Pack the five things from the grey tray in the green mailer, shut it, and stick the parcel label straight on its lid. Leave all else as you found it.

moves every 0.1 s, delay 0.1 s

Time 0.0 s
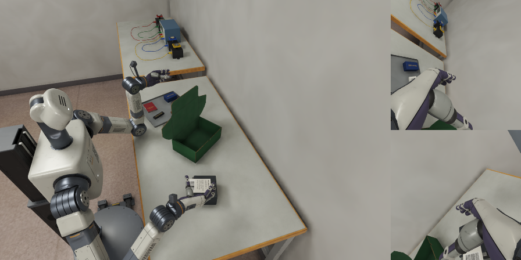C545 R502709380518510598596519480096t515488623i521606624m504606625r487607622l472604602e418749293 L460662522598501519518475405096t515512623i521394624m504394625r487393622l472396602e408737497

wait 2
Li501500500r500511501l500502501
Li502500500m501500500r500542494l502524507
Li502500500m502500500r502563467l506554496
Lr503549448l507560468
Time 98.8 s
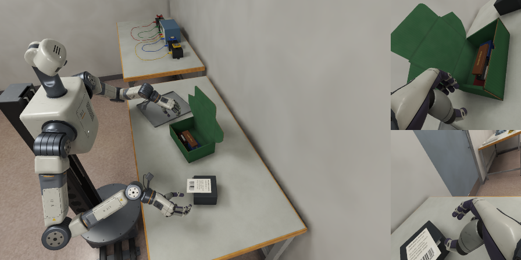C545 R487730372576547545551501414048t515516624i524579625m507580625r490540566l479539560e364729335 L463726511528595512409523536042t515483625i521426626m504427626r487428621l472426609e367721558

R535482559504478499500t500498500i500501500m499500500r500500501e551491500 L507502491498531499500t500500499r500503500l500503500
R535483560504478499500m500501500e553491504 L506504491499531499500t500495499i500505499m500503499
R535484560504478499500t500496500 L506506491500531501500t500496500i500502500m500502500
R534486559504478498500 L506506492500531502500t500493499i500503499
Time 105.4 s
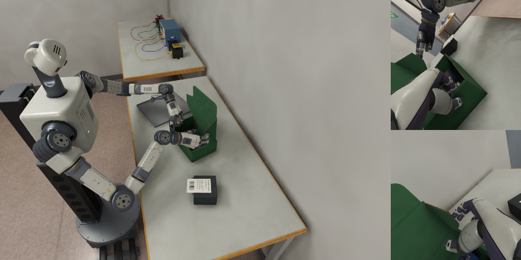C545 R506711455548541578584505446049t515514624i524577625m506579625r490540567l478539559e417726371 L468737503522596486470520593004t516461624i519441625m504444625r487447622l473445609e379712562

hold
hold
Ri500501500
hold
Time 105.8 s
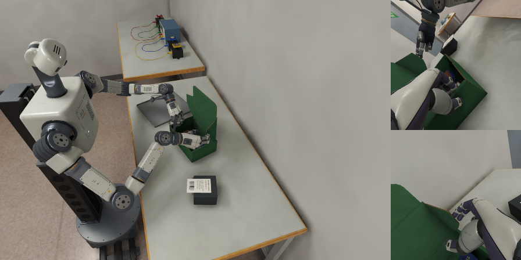C545 R506711455548541578584505446050t515514624i524578625m506579625r490540567l478539559e417725370 L468737504522597486470520593004t516461624i519441625m504444625r488447622l473445609e379712562

R500500499 Lt500481492i501511496m500506497r501504498
R499498495 L500499500t500497499i500502499m500501499r500501500
R497496489500499500500 Lt500502500i499498500m500498500r500498500l500498500
R493494482 L500498500t500504500i499497500m500496500r500496500l500496500
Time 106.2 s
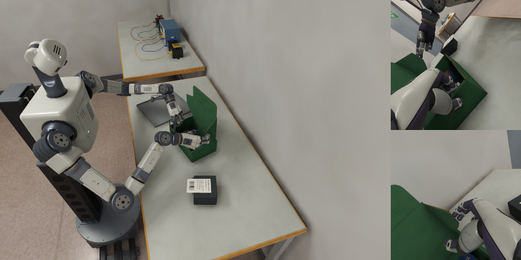C545 R506711454548541578584505446050t515514624i524579626m506579625r490540567l478539559e417725369 L468737504522596486470520593006t516463624i520440625m504443625r488446622l473445609e379712562

R489495481497497499500 L500495500t500509500i500493500m500492500r499486501l500489500
R483500489491494497500e497493475 L500488500t499509500i501492500r500491500
R477505501485491495500t500510500i500490500m500491501 L499480501500499500500t499506500i501497500r500494499l500492500
R471510513481488493500t500512500i500488500m500489501 L499470504498496502500t499502500i501501500
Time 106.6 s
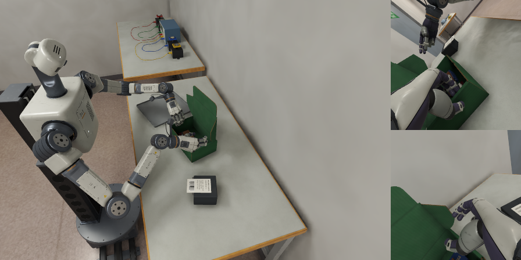C545 R501710448545545577587499450049t515514624i524579626m506579625r490540567l478539559e415724362 L468734504523596486470520593023t516471624i520432625m504435625r487435622l472435609e379711562

R467513521478487492500t500511500i500489500m500489500 L497464509496491505500t500504500i501499500m500496500r500495500l500494500
R465515525477487492500t500503500 L495461516493485509500m500496500
R464515528477488492500t500502500e507496505 L493461522490481511500i501497500l500497500
R465515530477488492500t500499500i500498500e510496510 L493462526488479512500t500501500
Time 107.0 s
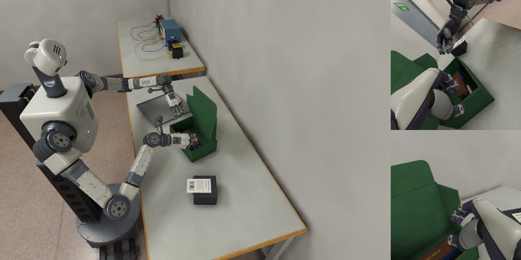C545 R488715455538561569592479468026t515525624i524566626m506566625r490540567l478539559e416722359 L466721507517597483456523587029t515475624i521432625m504431625r487431622l472428609e379707565

R466514533476488493500t500507499i500496499m500496499r500500498e514495516 L494463529487478512500
R469513534476487495500t500502500i500499500m500499500r500500499e517493522 L495466532485478513500
R473511534476486496500t500508498i500497499m500496499r500500498l500500499e520490525 L497471535484480513500
R477511533476485498500t500499500i500502500m500502500r500500501l500500501e522486527 L500479540482482513500
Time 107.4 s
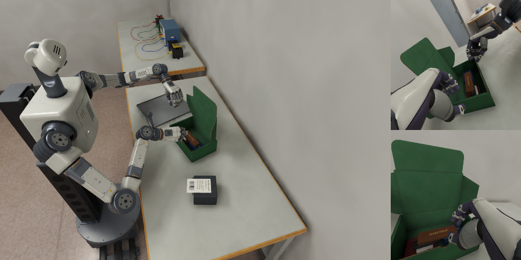C545 R476721467535577554593464492020t515529624i524563625m506564625r490540565l478539559e420721364 L464708518509595469430528566030t515476624i521431625m504431625r487430622l472428609e373701571

R482510532476485500500 L506488542481484512500
R486510531476483502500m500502501 L514497545479485512500
R489510528476482502500 L520505544477487511500
R493510524478482502500 L525512539476489510500
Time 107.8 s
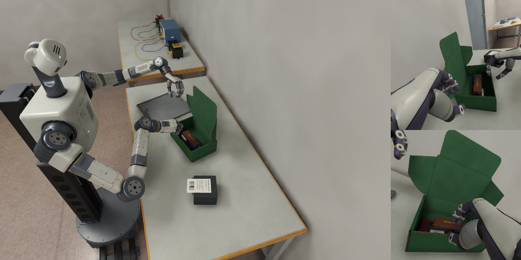C545 R468726478526591533591466522022t515529624i524565625m506565625r490540566l478539560e428715374 L466703533503585447414529542030t515476624i521430625m504431625r487430622l472428609e369698574

R495509519482484502500 L528517530475491509500
R497507513488488501500 L531521518474494509500
R498504507493492501500 L531523507474497508500
L529523496476498507500
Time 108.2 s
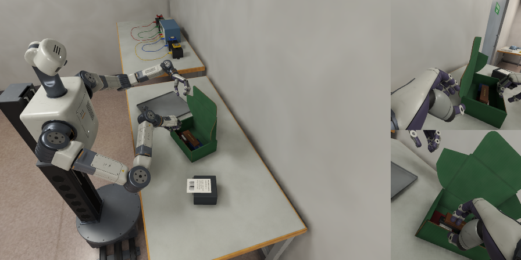C545 R466729484520597517585474546022t515528624i524565625m506565625r490540566l478539560e434708382 L477708543501563422407529523030t515476624i521430625m504431625r487430622l472428609e376704568

L523520490481499505500
R500500500500500500500 L515515488487499504500
L508509490493500502500
hold
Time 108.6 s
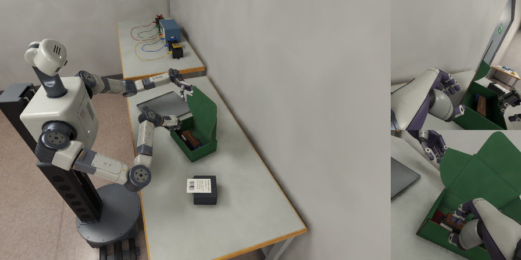C545 R466729484519597516584476548022t515528624i524565625m506565625r490540566l478539560e435707383 L485715539498543410405527515030t515476624i521430625m504431625r487430622l472428609e387709560

hold
hold
R500504500 L498500498500499500500
R499509500e499501498 L496500495
R499515500 L495500494
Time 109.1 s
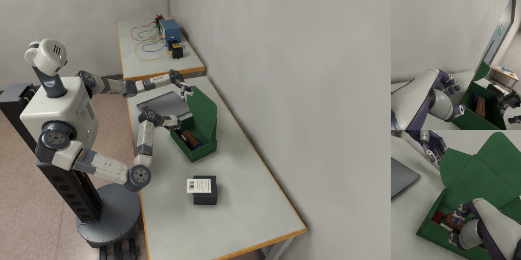C545 R466730484519597516584476548022t515528624i524565625m506565625r490540566l478539560e435707383 L485715538498542409405527515030t515476624i521430625m504431625r487430622l472428609e387710559

R500518500 L495500494
R501517500
R500513500
hold
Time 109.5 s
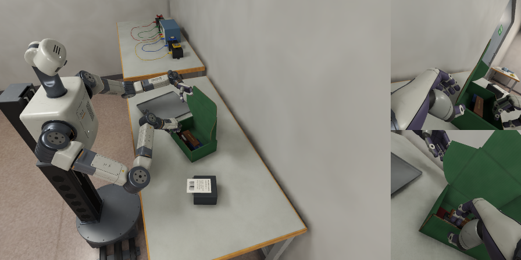C545 R466736484519597516584476548022t515528624i524565625m506565625r490540566l478539560e434709382 L483715536498542409405527514030t515476624i521430625m504431625r487430622l472428609e385712559

R500503500
hold
Rt500504501i500496500m500495500
hold
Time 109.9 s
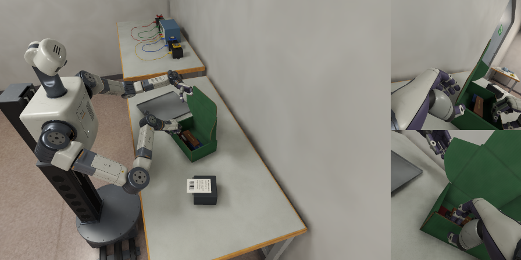C545 R466737484519597516584476548022t515528624i524565625m506565625r490540566l478539560e433710382 L483715536498542409405527514030t515476624i521430625m504431625r487430622l472428609e385712559

Rt500504500i500496500m500495500
Rt500506500i500496500m500495500
Ri500496500m500495500
Rt500505500i500495500m500494500
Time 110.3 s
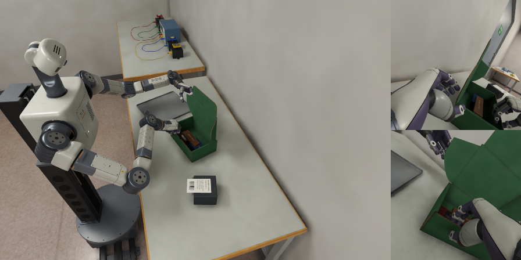C545 R466737484519597516584476548009t515535625i524559625m506558626r490540566l478539560e433710382 L483715536498542409405527514030t515476624i521430625m504431625r487430622l472428609e385712559

Rt500505500i500495500m500494500
Rt500505500i500495500m500495500
Rt500500499i500495500m500499499
Rt501513495i499495498m499493496r500500499l501500499
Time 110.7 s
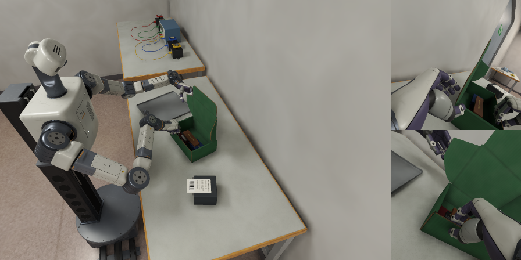C545 R466737484519597516584476548001t515538625i524554626m507553627r490540566l478539560e433710382 L483715536498542409405527514030t515476624i521430625m504431625r487430622l472428609e385712559

Rt503525489i497491495m499487493r500500497l501500497
Rt504534483i496487493m498483490
Rr500500497l501500497 L499500499
Ri498486493r500500497l501500497 L497500496500499500500
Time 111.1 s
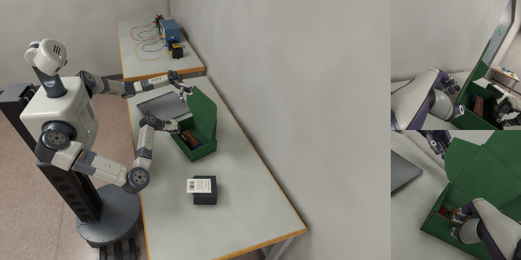C545 R466737484519597516584476548000t515541624i522553625m508553626r490540564l479539557e433710382 L483715536498542409405527514030t515476624i521430625m504431625r487430622l472428609e385712559

Rt504531484i498486493m497483490r500500497 L493500492500497500500
Rr500500497l500500498 L487499487499493501500
Ri496487494r500500497l500500498 L481499483498490501500
L480498479498488501500
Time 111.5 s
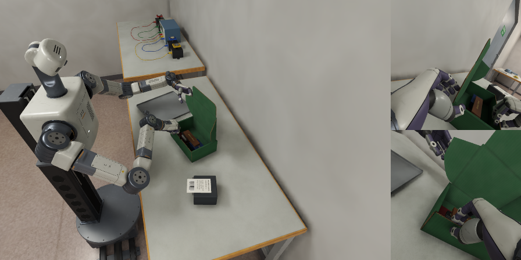C545 R466737484519597516584476548000t515541624i522553625m506553626r491540560l479539554e433710382 L480715532503541409404527508030t515476624i521430625m504431625r487430622l472428609e380714560

Rr500501498l500501498 L482498476498488500500i500501500
L486497474498488500500
L489498473498488500500
Rr499501499l500501499 L493499471498488500500e476502503
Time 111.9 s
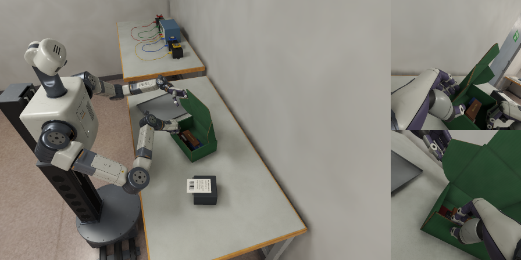C545 R466737484519597516584476548000t515541624i523553625m506553626r491541558l479540552e433710382 L475714524518539410404526492030t515476624i521430625m504431625r487430622l472428609e364718561

L497501470498488500500e482499504
L502501470498488500500i500501500
Rm499482489r500501499l500501499 L506501471498487500500
L509501472498488500500
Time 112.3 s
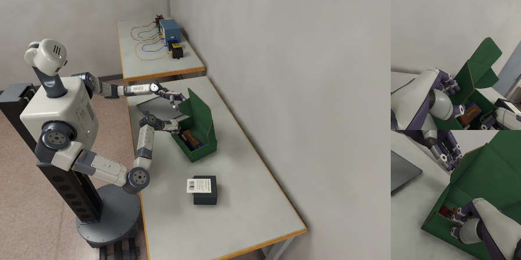C545 R466737484519597516584476548000t515541624i523553625m506553626r490542557l478541551e433710382 L475714514533537413406526476030t515476624i521431625m504431625r487430622l472428609e356718562

L511500474498489499500e507510490
L514500477498489499500e509532467
L516500482498489500500i500500501
L507501493500495501500
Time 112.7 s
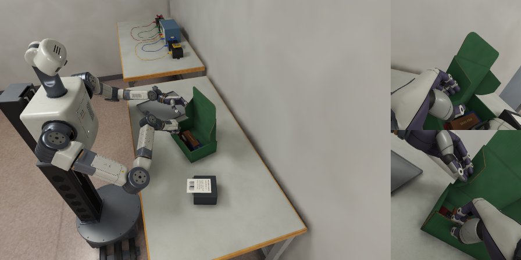C545 R466737484519597515584476548000t515541624i523553625m506553626r490542556l478542550e433710382 L479713505546534418411526462029t515476624i521432625m504431625r487430622l472428609e358721559

L496501505501503501500i500499501
L488502517502510500500i501498500e493462541
L487502524502512500500e493465536
L489500526502512500500
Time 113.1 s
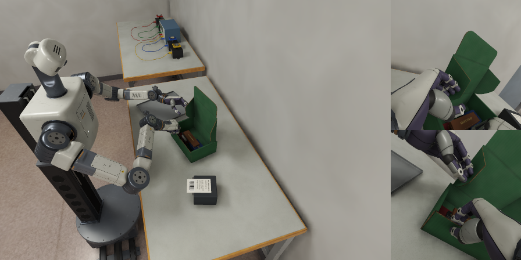C545 R466737484519597516584476548000t515541624i523553625m506553626r490542556l478542550e433710382 L477714507542535416410526466029t515476624i521432626m504431625r487430622l472428609e358721560

L491498522501511500500i500498500
L494498518501510500500
L496499511
hold
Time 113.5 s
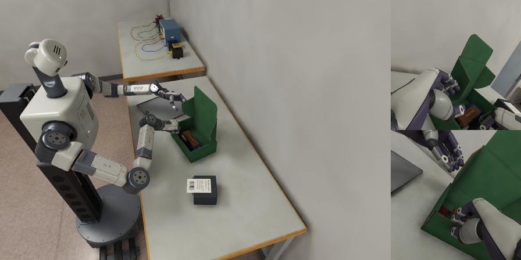C545 R466737484519597516584476548000t515541624i523553625m506553626r490542556l478542550e433710382 L474714515530537412406526479030t515476624i521430626m504431625r487430622l472428609e356717564

hold
Li499501500
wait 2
Rt503524489i498489495m499486492r500501500 L498500504
Rt501508498i499496499m500495498r500501500 L497498510
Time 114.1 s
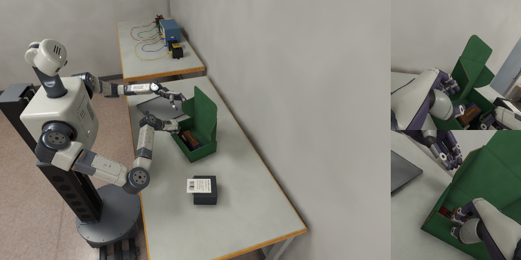C545 R466737484519597516584476548000t515541624i523553625m506553626r490542556l478542550e433710382 L474714516529537412406526480030t515476624i520431626m504431625r487430622l472428609e356717564

R500498500t500499500i500501500m500501500r500499500 L497494518501501500500
R500497500t500497500i500503500m501503500r500499500 L501489522501503499500t500495500i501506500m500505500r500505500l500505500
R500490500t500496499i500505499m500505499 L514481522503507498500
R500483500501500500500t500489500i500512500m500512499r500499504l501498502 L529473519505511497500t500495500i500505500m500505500r500505500l500505500
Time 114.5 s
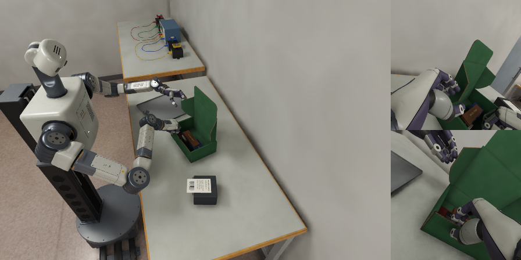C545 R466737484519597516584476548003t515537624i524555625m506555626r490542556l478542550e433710382 L473711522527538412405527482025t515473624i521434626m504433625r487433622l472431609e356716564

R502476500504503500500t500491500i500509501m500510500l500498505 L542465513508514495500t500499500m500501500r500503500l500503500
R503473500508506500500m500506500r500499507l500499504e503495500 L549461507510516494500t500493498i500505498m500502499
R506473501514511500500l500499505 L553458497513515494500t500498500i500501500m500501500
R508477502520514499500t500506500i500494500m500495500r500500505l501499505 L553457489515513495500t500495499i500503499m500502499
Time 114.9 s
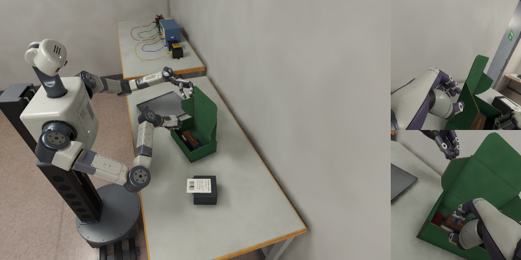C545 R467728485520596521587473542022t515528624i524565626m506566625r490540562l478540555e434709383 L488699527513546412406534503015t515468623i521439625m504437625r487437622l472435609e377711563

R510481504524515498500t500505500 L550459478517511496500t501491497i500505499m500503499
R512482504526515498500t500505500i500494500m500495500 L545462469518510496500t500502500i500498500m500500501
R514482505527513499500t500504500m500496500 L537466459518511496500t499505502i500496501m500499501
R515483505527512500500t500502499i500498499m500498499e484519502 L529469454517512495500i500496501
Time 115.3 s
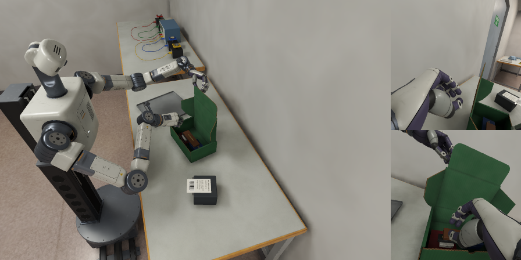C545 R471720487528585545592463514011t515534624i524559626m506560625r490541566l479539559e430714383 L506685518503563423410535525011t516465623i521440625m504438625r487437622l472435609e405695556

R517484506528511501500t501511496i499493497m500494497r500500498l500501498e484517503 L521473453514513493500
R520484506529510501500t500502499i499498499m500498499r500499500l500501500 L515478458512513493500
R523485505529509502500t501508498i499496499m500496499r500500498l500500499 L509486470508510494500
R524486504529509502500t502513495i499494498m500494498r500500497l500500498 L505491482505506496500
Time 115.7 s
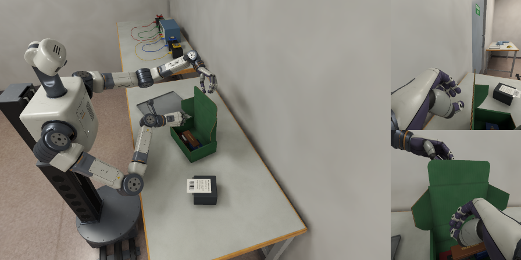C545 R477713490534568565592463491000t516541622i523554624m506555623r490540565l479539558e424721384 L513677504497575434417535544016t515469625i521438625m504438625r487437622l472435609e421681544

R525488503529507503500t502516494i499492497m500493497e483516511 L502497493502503498500
R525489503529505503500t499491503i501504501m500504502r500500502l500500502e485514511 L501499498
R526490502529502504500t499491504i500504502r500500502l500500502e487511510
R525492501529500505500t499492503r500500502e486511512
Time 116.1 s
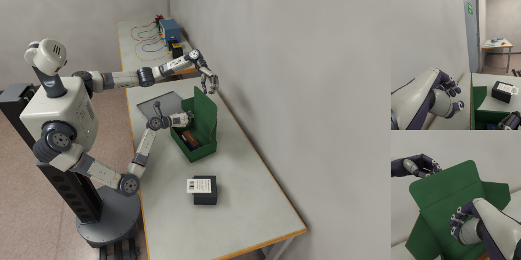C545 R488707492538537584592476469000t516542622i524554624m506554624r490540564l479539558e418727388 L514675499496578438422536551016t515469625i521438625m504438625r487437622l472435609e424677540

R524494501529498506500r500500502l500500501e486509514
R520495502526498506500e487508517
R516496502520499505500e489506517
R511498502514500503500e492505514 L500500500
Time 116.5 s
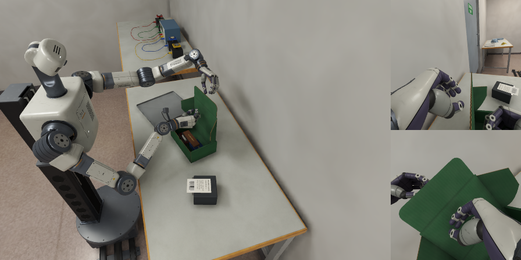C545 R496703493535508593594495466006t515536624i523557626m506557625r490540566l478539560e413730393 L514675499496578438422536551016t515469625i521438625m504438625r487437622l472435609e424677540

Re495503508
hold
R500499500
hold
hold
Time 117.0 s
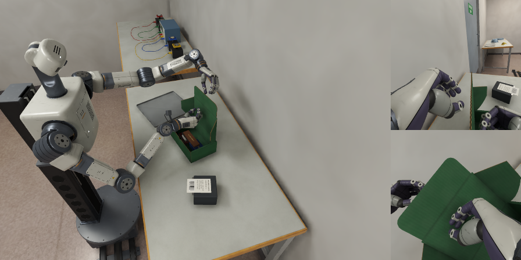C545 R498703494535501594594500465006t515536624i523557626m506557625r490540566l478539560e411732397 L514675499496578438422536551016t515469625i521438625m504438625r487437622l472435609e424677540

R503500502 L497501498
R506500504 L494501497
R509500505e507494504 L492502495
R509500504e509493501 L490502495
